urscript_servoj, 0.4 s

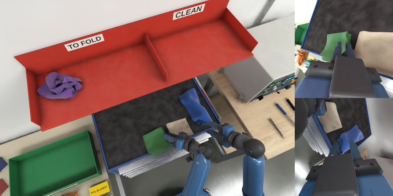R joints 10 -1 135 21 -89 -87, 522 -212 126, 71 24 -66, 70 -18 69, 36. L joints -44 22 84 -54 -90 27, 577 -15 44, 67 47 -57, 9 -81 -57, 17. Torso joints 740. Base. Camera 390 156 991, 42 -14 -90, -37 -93 -2
servoj([0.1747, -0.0158, 2.3483, 0.3684, -1.5471, -1.5253]) # right
rq_move(157) # right
servoj([-0.7700, 0.3757, 1.4703, -0.9427, -1.5779, 0.4715]) # left
rq_move(208) # left
set_torso([0.740])
set_base([0.000, 0.000, 0.0000])

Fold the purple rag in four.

servoj([0.2881, 0.0184, 2.3360, 0.4452, -1.5992, -1.5911]) # right
rq_move(156) # right
servoj([-0.8285, 0.3922, 1.5285, -0.9622, -1.6676, 0.4423]) # left
